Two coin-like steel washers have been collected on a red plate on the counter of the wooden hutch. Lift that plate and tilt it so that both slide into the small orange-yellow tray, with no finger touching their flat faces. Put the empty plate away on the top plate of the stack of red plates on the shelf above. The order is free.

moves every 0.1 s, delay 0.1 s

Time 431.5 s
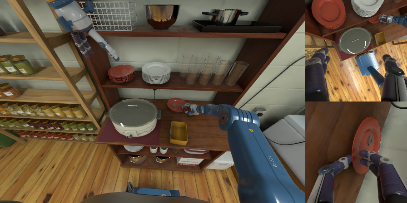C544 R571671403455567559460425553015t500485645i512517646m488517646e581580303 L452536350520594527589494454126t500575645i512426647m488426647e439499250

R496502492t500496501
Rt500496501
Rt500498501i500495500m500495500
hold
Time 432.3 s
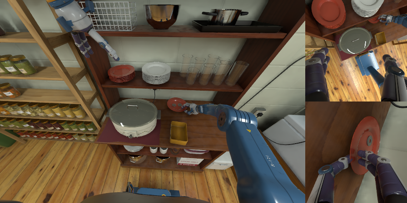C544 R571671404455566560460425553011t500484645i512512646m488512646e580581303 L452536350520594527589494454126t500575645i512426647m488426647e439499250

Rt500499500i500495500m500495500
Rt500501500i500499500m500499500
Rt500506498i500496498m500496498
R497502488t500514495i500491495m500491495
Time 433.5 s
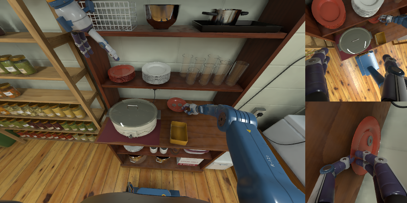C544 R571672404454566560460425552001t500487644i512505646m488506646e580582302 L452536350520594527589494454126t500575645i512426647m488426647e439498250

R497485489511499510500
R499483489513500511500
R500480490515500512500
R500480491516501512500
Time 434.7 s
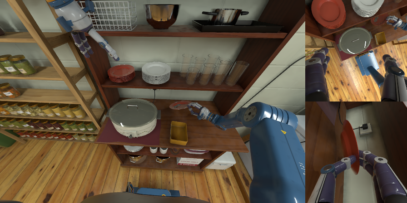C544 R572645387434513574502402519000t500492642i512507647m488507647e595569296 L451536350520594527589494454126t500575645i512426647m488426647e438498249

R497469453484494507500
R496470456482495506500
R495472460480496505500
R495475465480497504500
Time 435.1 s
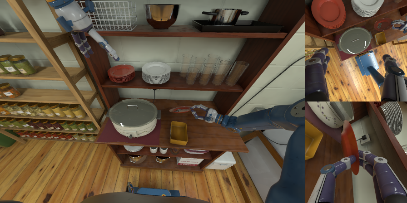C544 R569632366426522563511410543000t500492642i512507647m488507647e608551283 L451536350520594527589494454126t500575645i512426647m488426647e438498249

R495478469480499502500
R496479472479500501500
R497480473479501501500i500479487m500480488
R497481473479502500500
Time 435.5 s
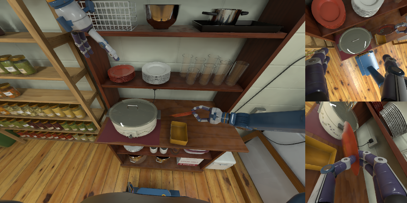C544 R566623354424536554512426567000t500492642i512506647m488506647e617541267 L451536350520594527589494454126t500575645i512426647m488426647e438498249

R495483472479504500500
R494485470479504499500
R493489469479504499500t500511496
R493492468479505499500
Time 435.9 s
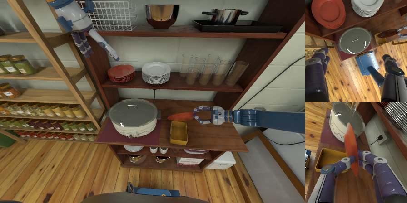C544 R563618346426549547515445582000t500491642i512506647m488506646e621536254 L451536350520594527589494454126t500575645i512426647m488426647e438499250

R494496469480506499500
R496498470482505499500
R499499474486504499500t500514494m500483491
R501499478490504499500
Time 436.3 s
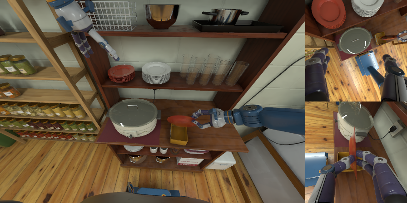C544 R558618335431563536521470593000t500489644i512505646m488504645e621532248 L452536350520594527589494454126t500575645i512426647m488426647e439499250

R503499484494503499500m500485492
hold
hold
hold
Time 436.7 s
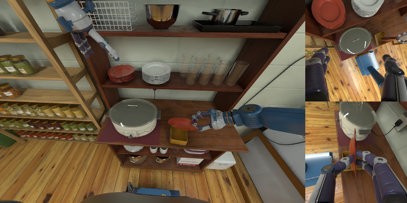C544 R557618333433566534524476594000t500489644i512505646m488503645e621531247 L452536350520594527589494454126t500575645i512426647m488426647e439499249

hold
hold
R506496488
R506496487499499501500
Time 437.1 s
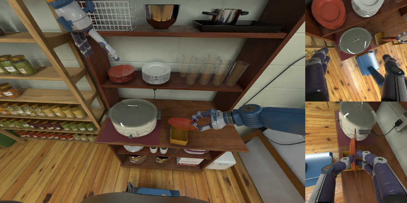C544 R557618333433566534523476594000t500489644i512505646m488503645e621531247 L452536350520594527589494454126t500575645i512426647m488426647e438498249

Rm500486493
hold
hold
R508499498495500500500
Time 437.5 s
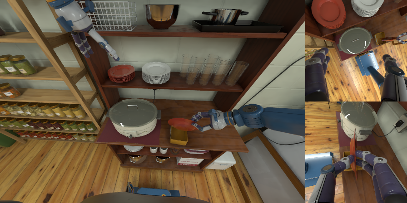C544 R558618332432565533523476595000t500489644i512505646m488503645e622532246 L451536350520594527589494454126t500575645i512426647m488426647e438498249

R510501505489499500500
R508500516486497502500
R502499523484495504500
R499499524483494505500t500516492m500487493
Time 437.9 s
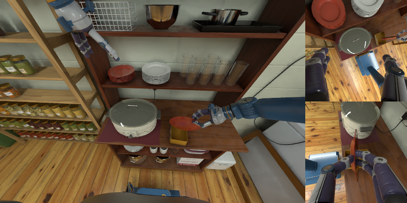C544 R560619337430569520520491598000t500488644i512505646m488503645e612526256 L452536350520594527589494454126t500575645i512426647m488426647e438499250

R499500519483494505500
R500500510483494505500
R501499503483495505500
R501499500483496504500
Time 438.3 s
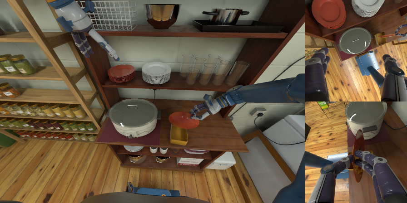C544 R559619344426567499511514598000t500488644i512504645m488503644e597528276 L452536350520594527589494454126t500575645i512426647m488426647e439498249

R501500499484496504500t500518491i500482490m500488494
R501500499485496505500
R501500498485496505500
R501500498486496504500
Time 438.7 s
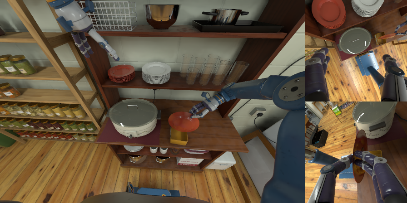C544 R559619345423559477502539592000t500488645i512504645m488503644e591536286 L452536350520594527589494454126t500575645i512426647m488426647e439498249

R501499497487497504500
R500499497488498504500
R499499496489498504500i500483490m500489495
hold
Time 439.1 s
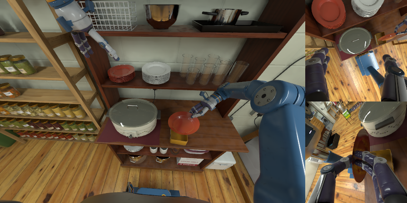C544 R559620345422549462495556583000t500488645i512504645m488503644e587547294 L451536350520594527589494454126t500575645i512426647m488426647e438498249

R500499496498500501500
hold
hold
R499499494
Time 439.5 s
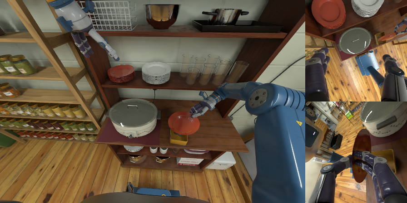C544 R559620345422548460494558581000t500487645i512503645m488503644e587550295 L452536350520594527589494454126t500575645i512426647m488426647e438498249

hold
R499498495 L500500499t500495500i500506500m500506500
R498493498504501500500 L501503504503503499500t500488500i500512500m500512500
R496487500509501500500t500519490i500484491m500490495 L502507510505507498500t500488500i500512500m500512500
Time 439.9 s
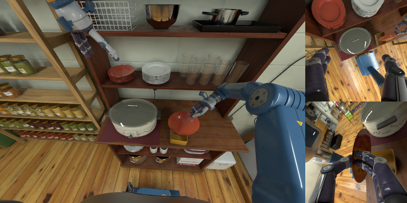C544 R559619345422548460494558582000t500487645i512503645m488503644e587550295 L452536351520594527588494454125t500572646i512430647m488430647e439499250

R494482501514501500500 L501511516508510496500t500490500i500511500m500511500
R494479502517502500500 L501514520510512496500t500493500i500511500m500511500
R494476504520502500500 L501516523512514495500t500495500i500511500m500511500
R494475504520502500500 L503517523513514495500t500495500i500511500m500511500
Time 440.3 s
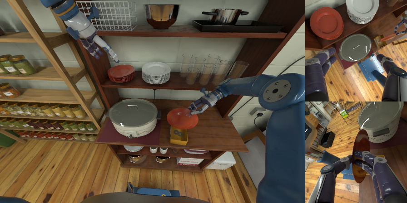C544 R556613347421555472495539592000t500488645i512504645m488503644e587540291 L453541359529590534580496440097t500559646i512445647m488445647e436500252

R493476503520502500500 L502517522514514495500t500494500i500511500m500511500
R493477502520502500500 L502517521514513495500t500492500i500511500m500511500
R492477501520502501500 L501516518514513494500t500491500i500511500m500511500
R492477501520502502500 L501516516514513494500t500491500i500512500m500512500
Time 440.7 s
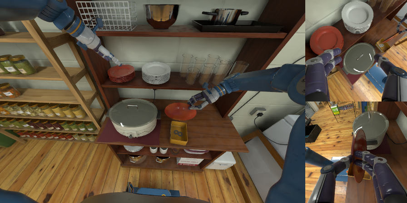C544 R553604350421560491497512599000t500488645i512504645m488503644e588528282 L454548369543580542567504426077t500552646i512458647m488458647e430502257

R491479501520503502500 L501516514515513495500t500491500i500512500m500512500
R490480501520503502500 L502516511515512495500t500491500i500511500m500511500
R488481500520503503500 L503515508516511495500t500491500i500506500m500506500
R487482499519502504500 L502514504516511496500t500489500i500505500m500505500
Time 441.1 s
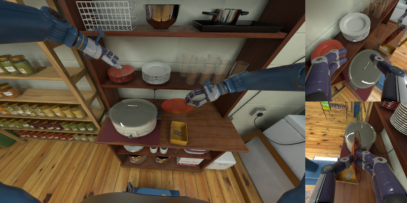C544 R549596352419558510500483599000t500488644i512504645m488503644e590520272 L456555376557567548552516416053t500541646i512471647m488471647e424505261

R487483498519502505500 L502514501516510496500t500488500
R486485498519503506500 L503514498517510496500t500497499i500504499m500504499
R485486497519503506500 L503513494518509496500t500491497i500508498m500508498
R484487497519503506500 L502511491518509497500t500497500i500499500m500499500
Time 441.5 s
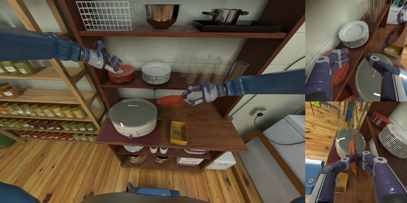C544 R542590353416547527505458590000t500489644i512505646m488504645e591515265 L458561378567552553541533415039t500531646i512475647m488475647e418508263

R484487495520503507500 L501511488518508497500i500498500m500498500
R484489493519504507500 L501510486518507497500t500500501i500496501m500496501
R485489492519504507500i500481489m500489495 L502510483519507497500
R485489491519504507500 L502509482519506498500
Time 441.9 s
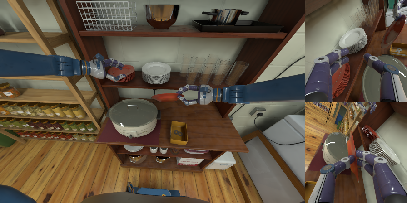C544 R535585352414531542514436576000t500489644i512505646m488504645e591513261 L460565374575535556534552422036t500527646i512475646m488475646e409512261

R485489491520504506500 L502509480518505497500
R485489490520505506500 L503509479519505497500
R486488490520505506500m500487494 L504508477519505497500
R487489489519505506500 L506507476519504498500
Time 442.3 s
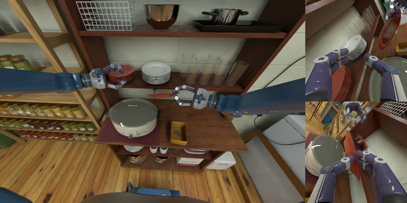C544 R528581349415511552524420555000t500490643i512506646m488505646e589512261 L462569367581517557531570436036t500527646i512474647m488474647e400517260

R487489488520505506500 L509506474519503498500
R488489487519505505500 L511505474519503499500
R489490487519505505500t500516492i500479488m500485493 L514506472520503500500
R491491488517505504500 L515505471520503501500
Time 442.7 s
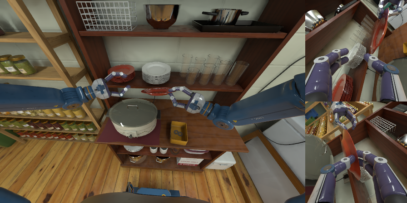C544 R524577345419493558532411534000t500490643i512506647m488506646e580511266 L467571358584501555530583453036t500527646i512474647m488474647e393522259

R493492489513504504500 L516505471518503501500
R496494491510503503500 L516504472516502501500
R498496494506501502500 L513503477513501501500
R500498496503500501500 L509501482510500501500
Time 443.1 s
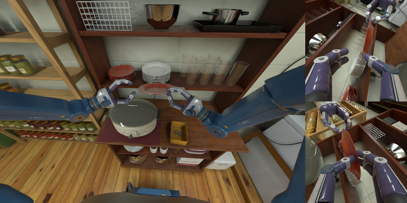C544 R520574341423478560537408514000t500490643i512506647m488506647e570511270 L476574346586488550527593476036t500527646i512474647m488474647e394523262

L503500489506500501500
R501498498
Rt500515493i500479487m500484491 L496499497
hold
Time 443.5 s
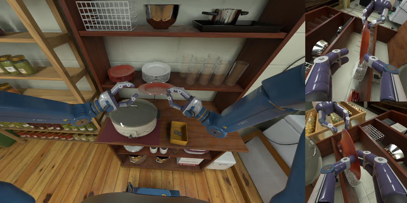C544 R520574341423477559537408513000t500490643i512506647m488506647e569511271 L478574343586485549526595484036t500527646i512474647m488474647e396523264

hold
hold
L497499496
R501499499 L496498495
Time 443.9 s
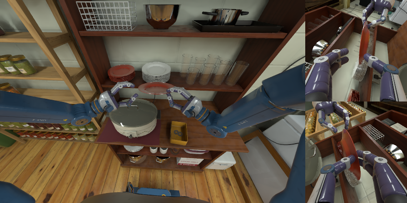C544 R520574341423477559537408513000t500490643i512506647m488506647e569511271 L478574343586485548526595483036t500527646i512474647m488474647e396523264

hold
hold
hold
hold
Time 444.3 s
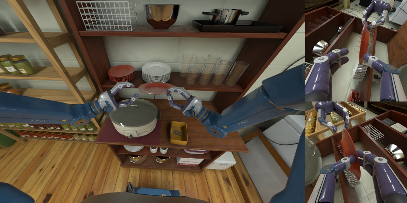C544 R520574342423477559537408513000t500490643i512506647m488506647e569512271 L478574343586485548526595483036t500527646i512474647m488474647e395523264

L502503501500499499500
L508507504500499498500
Rt500514494i500478486m500484491 L514508505500499498500
R502499499501500501500 L516505506t500495500i500505500m500505500
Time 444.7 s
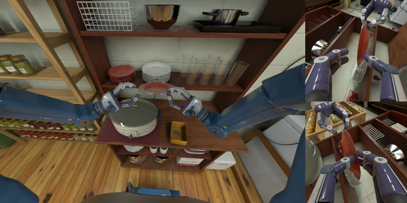C544 R521574342423477559537408513000t500490643i512506647m488506647e570512271 L480575344586484549527595483036t500527646i512474647m488474647e402521269

L514503505
R500498497 L510501503t500495500i500505500m500505500
L504500500t500499500i500501500m500501500
L500499499t500494499i500505499m500505499
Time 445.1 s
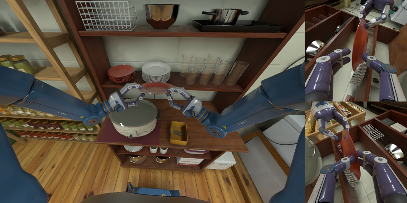C544 R520574342423477559538408513000t500490643i512506647m488506646e569512271 L486577347586483549528595484027t500523646i512478647m488478647e417516276

Lt500497500i500503500m500503500
Lt500495499i500504499m500504499
Lt500497500i500504500m500504500
Lt500496500i500504500m500504500
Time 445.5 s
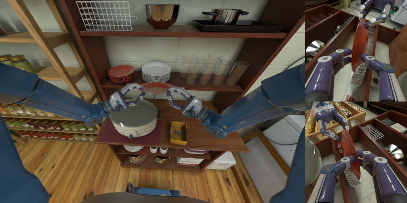C544 R520574342423477559538408513000t500490643i512506647m488506646e569512271 L487577347585483549528594484018t500518645i512482646m488482646e419516277

Lt500497501i500504501m500504501
Lt500496500i500504500m500504500
Lt500496500i500505500m500505500
Lt500495500i500506500m500506500
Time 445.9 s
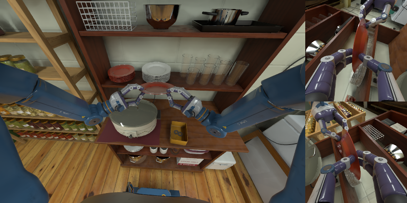C544 R520574342423477559538408513000t500490643i512506647m488506646e569512271 L486577347585483549528594484010t500514645i512487647m488487647e419516277

Lt500496500i500505500m500505500
Lt500499500i500501500m500501500
Lt500491496i500507497m500507497
Lt500483491i500514493m500514493
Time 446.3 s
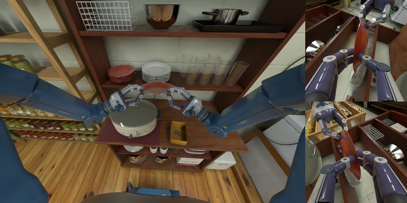C544 R520574342423477559538408513000t500490643i512506647m488506647e569512271 L486577347585483549528594484005t500511646i512489647m488489647e419516277

Rt500513495i500478486m500483491 Lt500478488i500518491m500518491
hold
Li500517492m500518492
hold
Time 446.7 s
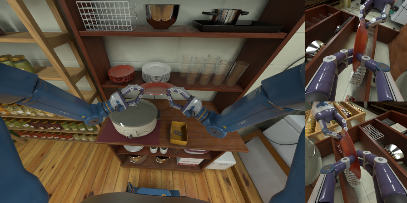C544 R520574342423477559537408513000t500490643i512506646m488506647e569512271 L487577347585483549528595484000t500508644i512491646m488491646e419516277

hold
Lm500518491
hold
L497499498
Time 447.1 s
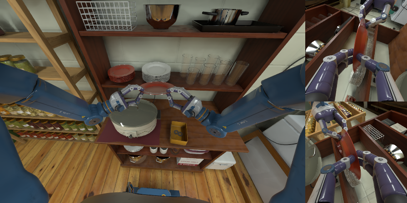C544 R520574342423477559537408513000t500489643i512506646m488506647e569512271 L487577347585483549528595484000t500508644i512491646m488491646e419516277

hold
hold
L497498498
hold
